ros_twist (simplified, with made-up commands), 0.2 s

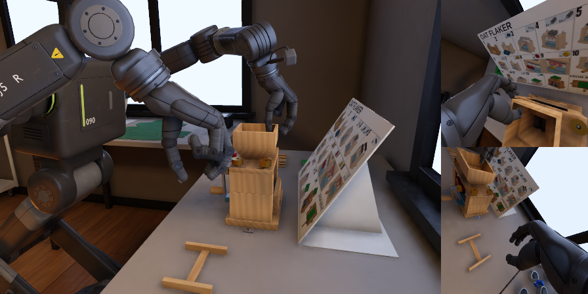R 495 -317 223, 0 0 -100, 84 54 0, 27, tips 15 26 125, 24 68 126, 6 68 125, -10 40 66, -21 39 60. L 584 47 212, -19 -7 -98, -69 -70 18, 30, tips 15 -24 124, 24 -69 125, 7 -69 125, -10 -40 64, -22 -40 58. Base. Camera 640 -703 377, -26 93 -28, 97 26 -2

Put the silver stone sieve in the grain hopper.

right_twist: {linear: {x: 0.000, y: 0.000, z: 0.000}, angular: {x: 0.00, y: 0.00, z: 0.00}}
right_gripper: {position: 0.027}
right_thumb: {thumb_x: 0.000, thumb_y: 0.000, thumb_z: 0.000}
right_index: {index_x: 0.000, index_y: 0.000, index_z: 0.000}
right_middle: {middle_x: 0.000, middle_y: 0.000, middle_z: 0.000}
right_ring: {ring_x: 0.000, ring_y: 0.000, ring_z: 0.000}
right_little: {little_x: 0.000, little_y: 0.000, little_z: 0.000}
left_twist: {linear: {x: -0.010, y: 0.023, z: 0.090}, angular: {x: 0.00, y: 0.00, z: 0.02}}
left_gripper: {position: 0.030}
left_thumb: {thumb_x: 0.000, thumb_y: 0.000, thumb_z: 0.000}
left_index: {index_x: 0.000, index_y: 0.000, index_z: 0.000}
left_middle: {middle_x: 0.000, middle_y: 0.000, middle_z: 0.000}
left_ring: {ring_x: 0.000, ring_y: 0.000, ring_z: 0.005}
left_little: {little_x: 0.000, little_y: 0.000, little_z: 0.000}
cmd_vel: {linear: {x: 0.000, y: 0.000}, angular: {z: 0.00}}
